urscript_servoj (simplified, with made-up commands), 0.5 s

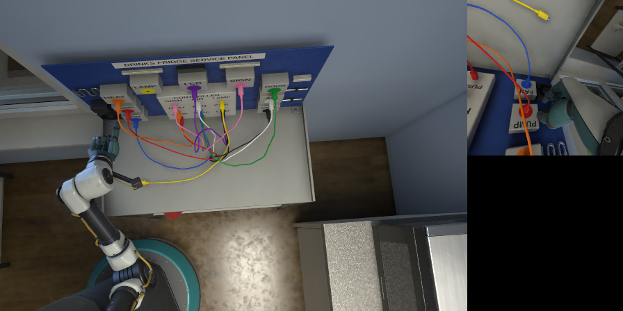R joints 14 10 113 -1 -83 -133, 531 -355 193, 82 -53 -22, 3 43 -90, 10, tips 15 29 124, 15 65 125, 7 44 72, -10 40 64, -21 39 59. Torso joints 440. Base. Camera 142 -557 1270, 16 -7 -98, -41 -91 0
servoj([0.2368, 0.1761, 1.9651, -0.0106, -1.4509, -2.3212])
rq_move(228)
set_thumb([0.015, 0.029, 0.124])
set_index([0.015, 0.065, 0.125])
set_middle([0.007, 0.044, 0.072])
set_ring([-0.010, 0.040, 0.064])
set_little([-0.021, 0.039, 0.059])
set_torso([0.440])
set_base([0.000, 0.000, 0.0000])

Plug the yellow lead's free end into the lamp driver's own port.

servoj([-0.0120, 0.6090, 2.2268, 0.7273, -1.4942, -2.0980])
set_thumb([0.016, 0.030, 0.124])
set_middle([0.007, 0.044, 0.074])
set_ring([-0.010, 0.041, 0.066])
set_little([-0.021, 0.039, 0.060])
set_base([0.000, 0.000, -0.0001])
